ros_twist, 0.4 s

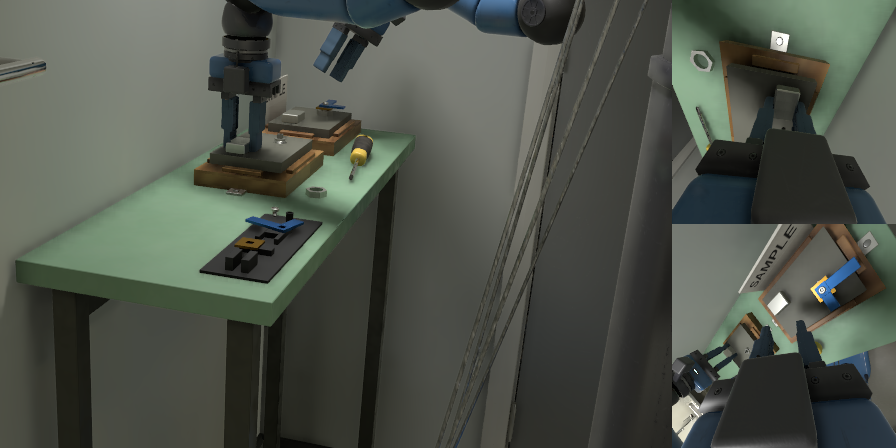R 391 -369 134, 45 16 -88, -59 -68 -43, 35. L 495 -102 59, 0 0 -100, 98 -18 0, 29. Base. Camera 275 1188 376, 5 -95 -32, -99 -8 6

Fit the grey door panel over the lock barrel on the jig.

right_twist: {linear: {x: 0.000, y: 0.000, z: 0.000}, angular: {x: 0.00, y: 0.00, z: 0.00}}
right_gripper: {position: 0.035}
left_twist: {linear: {x: 0.000, y: -0.002, z: -0.014}, angular: {x: 0.00, y: 0.00, z: 0.00}}
left_gripper: {position: 0.021}
cmd_vel: {linear: {x: 0.000, y: 0.000}, angular: {z: 0.000}}
